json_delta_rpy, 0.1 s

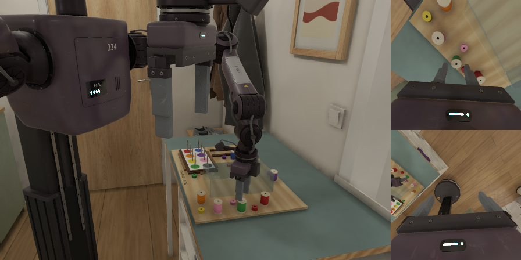R 466 -213 451, 0 0 -100, 0 -100 0, 110. L 470 203 80, 0 0 -100, 17 99 0, 40. Base. Camera 623 -545 559, -37 87 -34, 92 40 1

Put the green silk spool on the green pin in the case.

{}
